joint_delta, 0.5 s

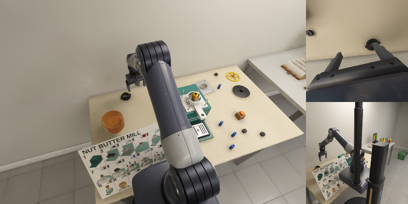R joints -3 66 55 0 54 -7, 676 34 140, 9 0 -100, -18 98 -1, 95. Torso joints 592. Base. Head -17 53. Camera 13 132 850, 58 -18 -80, -30 -96 0

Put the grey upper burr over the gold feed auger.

R438683227496589538500 B500500500
